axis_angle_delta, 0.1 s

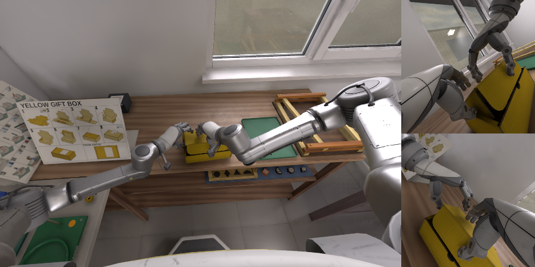R 556 -56 117, 20 11 -97, 86 45 23, 70, tips 11 6 134, 25 92 136, 7 92 135, -11 93 131. L 583 26 104, 42 -46 -79, -65 46 -61, 53, tips 13 -19 134, 25 -89 135, 6 -88 135, -11 -89 132. Base. Camera 128 -6 701, 63 -5 -78, -8 -100 0

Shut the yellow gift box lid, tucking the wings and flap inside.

right position: 0.4 0.0 0.2; rotation: -0.66 0.75 0.06 1.1; gripper: 5.5; thumb: 0.1 0.7 0.1; middle: 0.0 0.0 0.0; ring: 0.0 0.0 0.0
left position: 0.1 -0.1 -0.8; rotation: -0.88 -0.46 0.13 0.4; gripper: 7.8; thumb: -0.4 2.5 -0.1; index: 0.0 0.0 0.0; middle: 0.0 -0.1 0.0; ring: 0.0 0.0 0.0
base: 0.0 0.0 0.0
